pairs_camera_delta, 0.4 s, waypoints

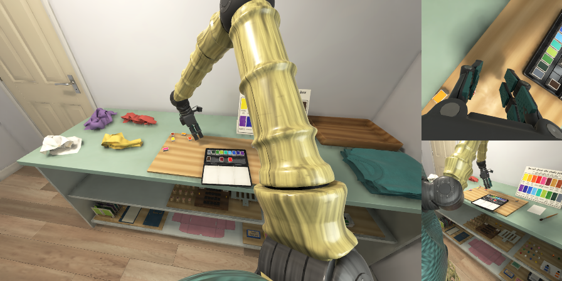R -77 -40 898, 33 71 62, 24 57 -78, 46. Base. Head -40 36. Camera 572, 0 -81 -59

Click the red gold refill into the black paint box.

position x=-41 y=-10 z=+30 rotation rx=+0.4 ry=-4.0 rz=-2.9
